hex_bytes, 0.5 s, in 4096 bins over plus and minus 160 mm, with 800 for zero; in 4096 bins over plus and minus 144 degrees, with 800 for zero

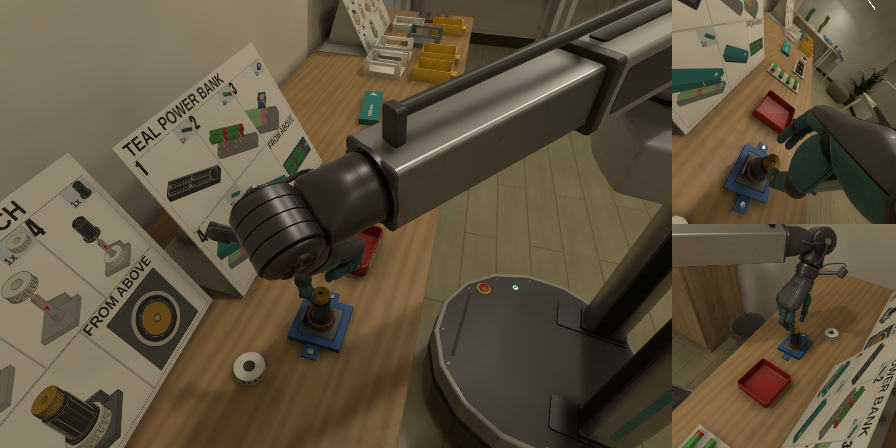R -18 452 370, -1 100 1, 42 0 91, 38, tips 15 21 121, 23 74 123, 6 74 123, -9 31 78, -18 32 70. Camera 1358, 1 68 73, 100 -1 0

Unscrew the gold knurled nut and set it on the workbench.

7D67F18F67FF7FD85797E800800800800800800800800800800800800800800800
